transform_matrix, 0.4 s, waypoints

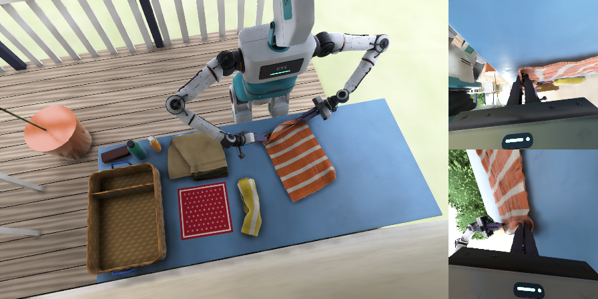R 339 -96 36, -10 81 -57, -27 -58 -77, 3. L 270 130 25, 11 -86 -50, 99 13 0, 7. Base. Camera 850 -400 1296, -37 6 -93, 22 98 -3
right matrix: 0.957 -0.270 -0.104 0.339 -0.073 -0.575 0.815 -0.096 -0.280 -0.772 -0.570 0.036; gripper: 0.003
left matrix: -0.063 0.992 0.110 0.270 0.492 0.127 -0.861 0.130 -0.868 0.000 -0.496 0.025; gripper: 0.007
base: 0.000 0.000 0.000

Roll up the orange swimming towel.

right gripper: 0.018
left matrix: -0.064 0.992 0.109 0.270 0.495 0.127 -0.860 0.130 -0.866 -0.001 -0.499 0.024; gripper: 0.006
